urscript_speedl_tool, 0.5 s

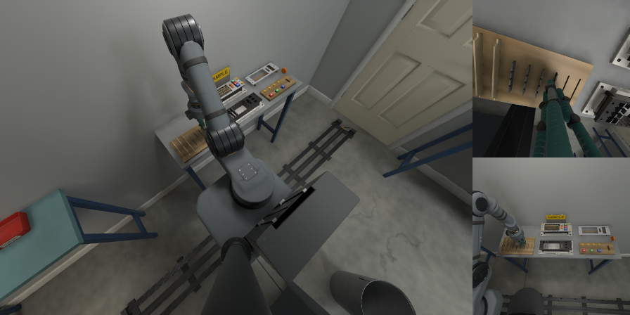R -182 764 544, 0 100 0, -18 0 98, 19. Base. Camera 799, 0 91 42, 100 0 0

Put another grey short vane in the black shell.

speedl(in_tool([-0.001, 0.002, 0.023, 0.00, 0.00, 0.00]), a=5)
rq_move(254)
set_base([0.000, 0.000, 0.000])
